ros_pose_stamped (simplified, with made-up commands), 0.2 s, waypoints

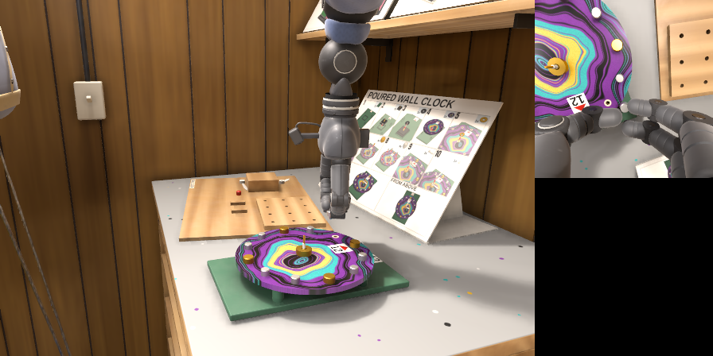R 713 -168 77, 2 3 -100, 38 93 4, 2, tips 0 -14 158, 15 14 161, -15 9 158. Camera 384 -804 337, 29 92 -27, 95 -30 0
pose: {position: {x: 0.7126, y: -0.1682, z: 0.0767}, orientation: {x: 0.192, y: 0.981, z: 0.018, w: 0.005}}
gripper: {position: 0.0024}
thumb: {thumb_x: 0.0000, thumb_y: -0.0138, thumb_z: 0.1584}
index: {index_x: 0.0152, index_y: 0.0137, index_z: 0.1609}
middle: {middle_x: -0.0152, middle_y: 0.0085, middle_z: 0.1584}

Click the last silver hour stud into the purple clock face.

pose: {position: {x: 0.7094, y: -0.1915, z: 0.0750}, orientation: {x: 0.250, y: 0.968, z: 0.014, w: 0.005}}
gripper: {position: 0.0000}
thumb: {thumb_x: 0.0000, thumb_y: -0.0109, thumb_z: 0.1566}
index: {index_x: 0.0152, index_y: 0.0085, index_z: 0.1585}
middle: {middle_x: -0.0152, middle_y: 0.0089, middle_z: 0.1590}
